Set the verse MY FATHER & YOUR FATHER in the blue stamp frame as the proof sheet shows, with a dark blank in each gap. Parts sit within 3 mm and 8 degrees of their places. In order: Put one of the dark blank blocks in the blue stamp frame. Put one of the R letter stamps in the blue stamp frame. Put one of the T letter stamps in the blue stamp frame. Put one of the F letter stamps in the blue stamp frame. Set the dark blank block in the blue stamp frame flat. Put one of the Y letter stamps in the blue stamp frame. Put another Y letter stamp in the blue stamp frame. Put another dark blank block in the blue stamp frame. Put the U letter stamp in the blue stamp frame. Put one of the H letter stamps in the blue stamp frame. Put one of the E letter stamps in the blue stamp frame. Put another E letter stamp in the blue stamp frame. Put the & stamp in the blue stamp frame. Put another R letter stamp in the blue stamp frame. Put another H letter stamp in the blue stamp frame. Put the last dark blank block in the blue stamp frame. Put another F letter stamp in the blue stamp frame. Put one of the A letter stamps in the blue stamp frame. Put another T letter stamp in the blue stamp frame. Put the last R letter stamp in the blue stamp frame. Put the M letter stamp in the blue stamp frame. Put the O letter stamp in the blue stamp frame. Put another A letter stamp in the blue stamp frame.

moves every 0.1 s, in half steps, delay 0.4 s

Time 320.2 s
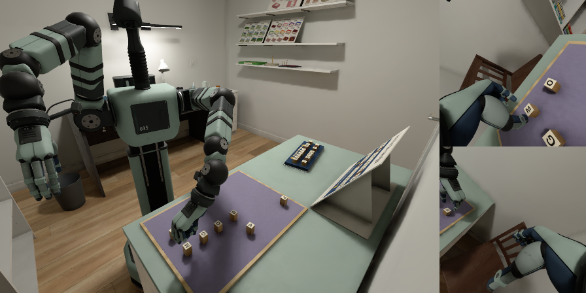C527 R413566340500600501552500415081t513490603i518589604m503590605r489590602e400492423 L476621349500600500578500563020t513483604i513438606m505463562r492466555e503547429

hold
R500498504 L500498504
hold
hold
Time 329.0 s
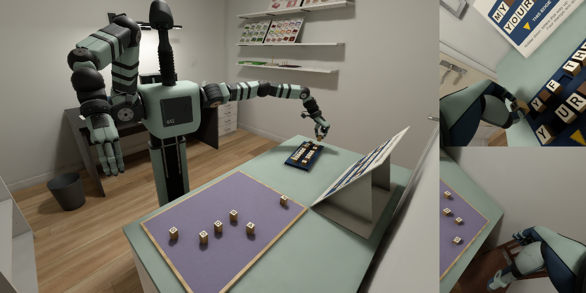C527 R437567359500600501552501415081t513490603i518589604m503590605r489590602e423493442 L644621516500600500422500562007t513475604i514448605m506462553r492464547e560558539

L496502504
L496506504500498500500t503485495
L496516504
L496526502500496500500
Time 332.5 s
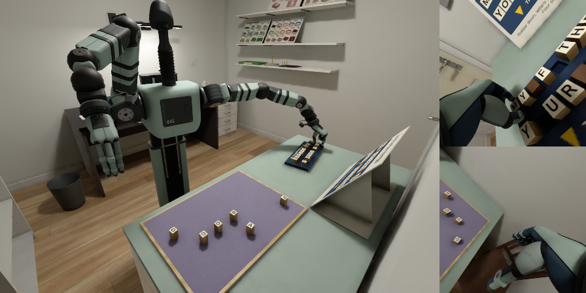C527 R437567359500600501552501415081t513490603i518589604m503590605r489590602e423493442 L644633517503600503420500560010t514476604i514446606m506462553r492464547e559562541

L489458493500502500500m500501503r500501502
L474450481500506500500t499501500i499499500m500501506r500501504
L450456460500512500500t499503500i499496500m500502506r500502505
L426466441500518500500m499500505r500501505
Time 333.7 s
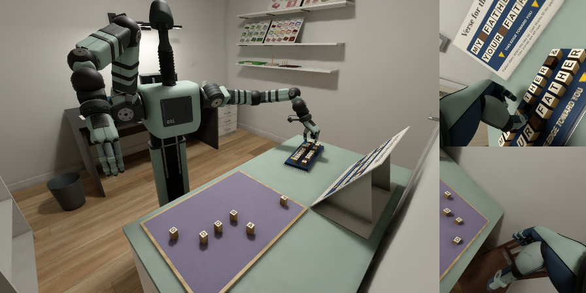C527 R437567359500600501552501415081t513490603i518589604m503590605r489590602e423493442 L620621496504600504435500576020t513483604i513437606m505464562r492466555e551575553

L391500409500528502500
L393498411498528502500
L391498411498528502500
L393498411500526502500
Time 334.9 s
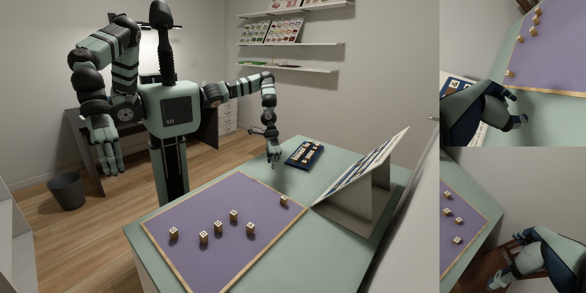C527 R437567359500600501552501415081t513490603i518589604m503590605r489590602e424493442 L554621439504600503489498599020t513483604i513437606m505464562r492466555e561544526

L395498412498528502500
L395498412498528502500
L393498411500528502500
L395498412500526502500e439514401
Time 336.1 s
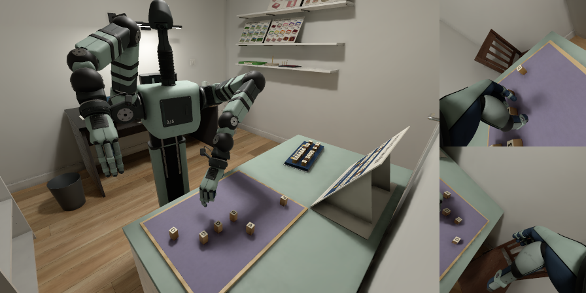C527 R437567359500600501552501415081t513490603i518589604m503590605r489590602e424493443 L488621382501600501547499588020t513483604i513437606m505464562r492466555e532537456

L469500474498508502500
L483500486498504502500
L494500495498502500500
hold
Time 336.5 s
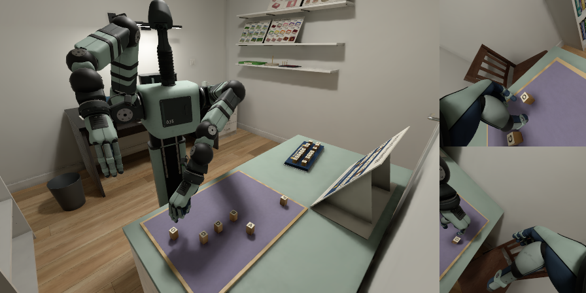C527 R436567359500600501552501415081t513490603i518589604m503590605r489590602e424493443 L469621366501600501561499579020t513483604i513437606m505464562r492466555e512544444

hold
hold
hold
hold
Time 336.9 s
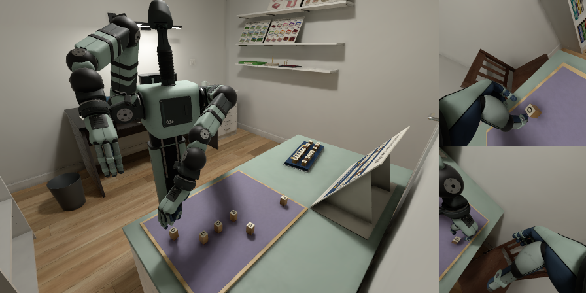C527 R436567359500600501552501415081t513490603i518589604m503590605r489590602e424493443 L464621362500600500565500576020t513483604i513437606m505464562r492466555e506547441

L504498504
L506498505
hold
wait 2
L500512504
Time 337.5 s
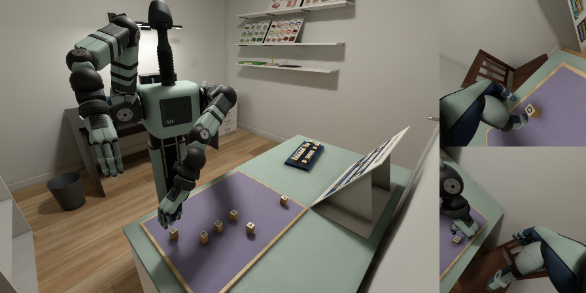C527 R436567359500600501552501415081t513490603i518589604m503590605r489590602e423493443 L464622362500600500565500576020t513483604i513437606m505464562r492466555e506547441

L499528506500502500500t500499500i500502499
L499540506t500497500i500505499
L500544504500502500500t500499500i500502500
L500538504t500499500
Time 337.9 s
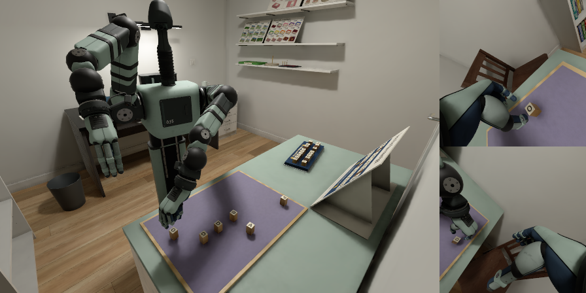C527 R436567359500600501552501415081t513490603i518589604m503590605r489590602e423493443 L464622362500600500565500576020t513483604i513437606m505464562r492466555e506547441

L500526504t500494499i500505499m500500499r500500499
L500514504t500498500i500502500m501500500r500501500
Lt500497500i500504500m500500501
L502500502t499498501m500500501
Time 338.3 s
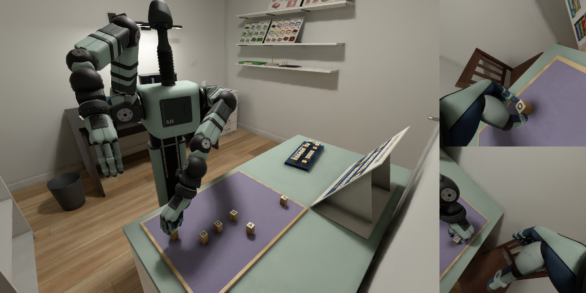C527 R436567359500600501552501415081t513490603i518589604m503590605r489590602e423493443 L464630362500600501566499575017t513481604i513440605m505464562r492466555e506552440

Li500504500
Lt500496500i500504500r500499500
Li500504499
L500496504t501490497i501509497m500500498r500499498
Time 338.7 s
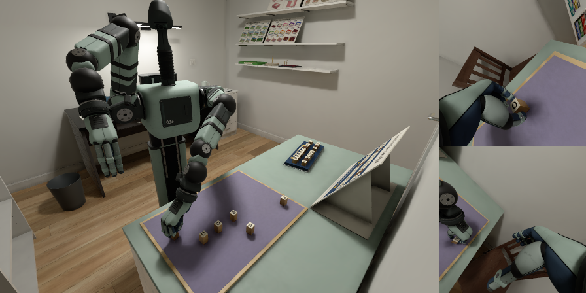C527 R436567359500600501552501415081t513490603i518589604m503590605r489590602e423493443 L464633362500600500566500575012t513478604i513443605m506464562r492467555e505555440

L500488504t501484495i502515495m500500497
L502476504t501483495i502515495r500500497e508492503
L507460509500498500500i502515495m500500497e515480506
L518450516500496500500t502484495r500500498
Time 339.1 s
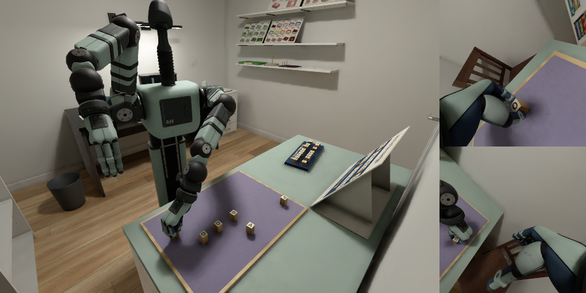C527 R436567359500600501552501415081t513490603i518589604m503590605r489590602e423493443 L464633362500600500566500575008t512476605i513446605m505464563r492466555e505555440

L538452535500490500500m500500497r500500498
L560460555500484500500r500500498
L582478574500478500500
L597488583500476500500m500500497r500500498
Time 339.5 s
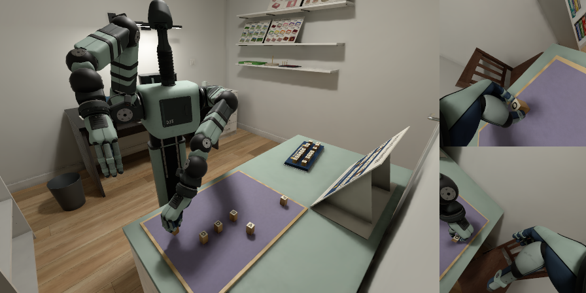C527 R436567359500600501552501415081t513490603i518589604m503590605r489590602e423493443 L465628363500600500565500576006t512474604i513447605m505463559r492466552e507552441

L601496588500474502500e599476569
L600498592500474500500e594482577
L598500592500474500500m500499498r500499498
L601500590500474500500
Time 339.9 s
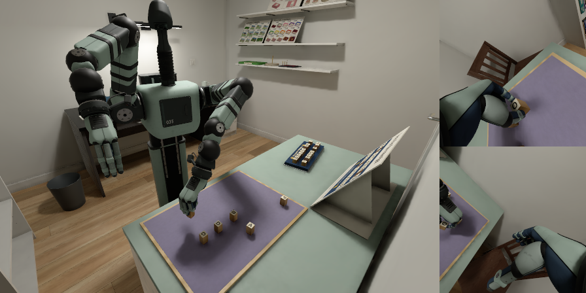C527 R436567359500600501552501415081t513490603i518589604m503590605r489590602e423493443 L479621375501600500555500584007t512474604i513447605m506463556r492466550e521541448

L599500588502474500500
L601500590502474500500
L599498590502474500500e557506605
L599498588500474500500
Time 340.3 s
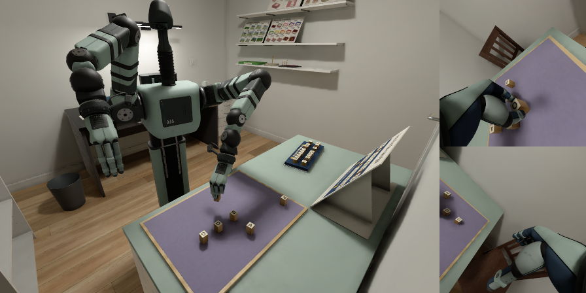C527 R437567359500600501552501415081t513490603i518589604m503590605r489590602e423493442 L498621391500600499540501592007t512474604i513447605m506463554r492465548e541536465

L599500588500474500500
L599500590502474500500
L597500587502474498500
L599498588500472498500
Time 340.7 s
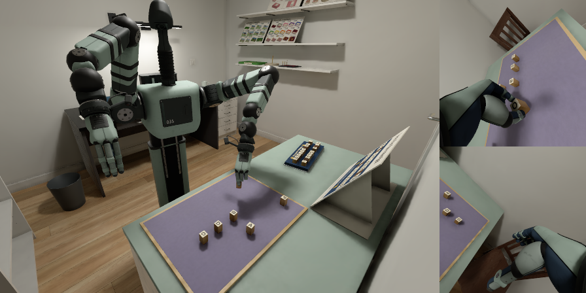C527 R437567359500600501552501415081t513490603i518589604m503590605r489590602e423493442 L522621412500600500519500598007t512474604i513447605m506462553r492465547e555535486

L601498588500472500500e502554621
L597498587500474500500e493566618
L597500587502474500500e486582605
L599498586502474500500
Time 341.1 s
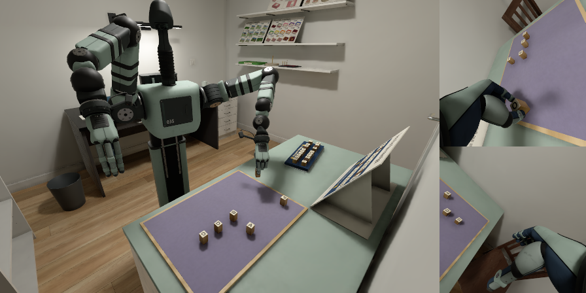C527 R437567359500600501552501415081t513490603i518589604m503590605r489590602e423493442 L543621430500600500500500600007t512474604i513447605m506462553r492465547e561539511

L601500588502472498500
L599498588500472498500e467590559
L599498588502474498500e471576539
L601498588502474500500
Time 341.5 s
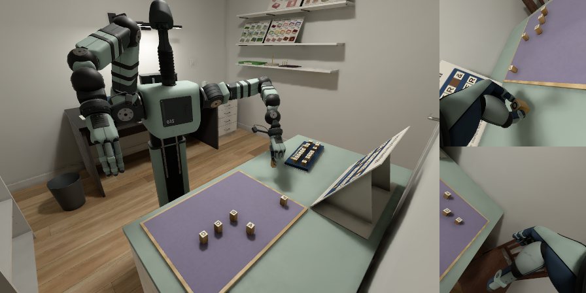C527 R437567359500600501552501415081t513490603i518589604m503590605r489590602e423493442 L564621449499600499480500598007t512474604i513447605m506462553r492465547e560553537

L601496588502472500500
L603496590502472498500
L601496588502472498500
L601496588500472498500
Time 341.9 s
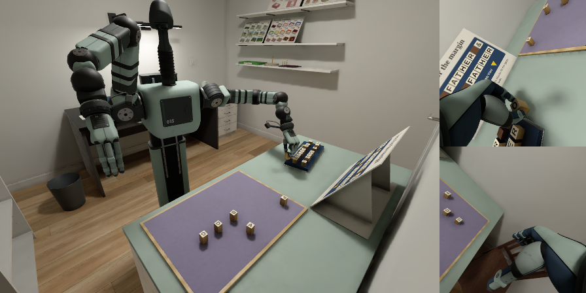C527 R437567359500600501552501415081t513490603i518589604m503590605r489590602e423493442 L586621467500600499462500592007t512474604i513447605m506462553r492465547e553572551

L601494586500472498500
L599496586502474498500
L594496581502476498500
L586496574500476498500
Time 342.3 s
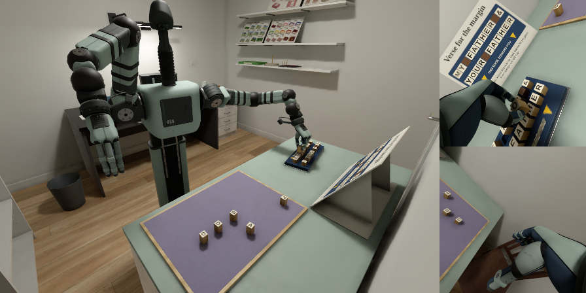C527 R437567359500600501552501415081t513490603i518589604m503590605r489590602e423493442 L607621486499600500444500583007t512474604i513447605m506462553r492465547e550577553

L568494560500480498500
L551494546502484498500
L533494530502490498500
L516494516
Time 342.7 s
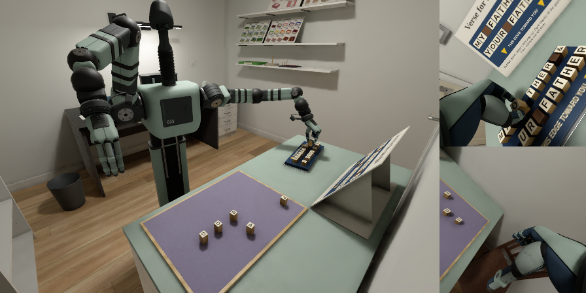C527 R437567359500600501552501415081t513490603i518589604m503590605r489590602e423493442 L628621503499600500430500571007t512474604i513447605m506462553r492465547e553571551

L505496509500498498500
hold
hold
hold
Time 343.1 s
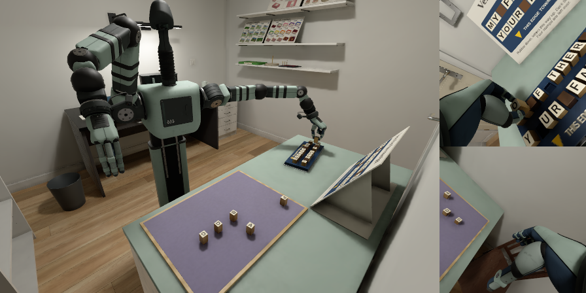C527 R437567359500600501552501415081t513490603i518589604m503590605r489590602e423493442 L638621512499600500423499564007t512474604i513447605m506462553r492465547e557564546

hold
hold
L494496497
L490496497
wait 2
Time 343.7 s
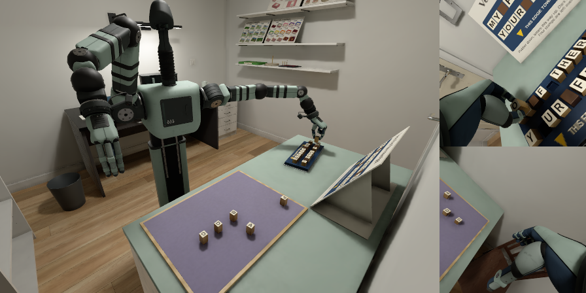C527 R437567359500600501552501415081t513490603i518589604m503590605r489590602e423493442 L638621512500600500423500564007t512474604i513447605m506462553r492465547e557563546

hold
B497499500
B487497501
B477495501
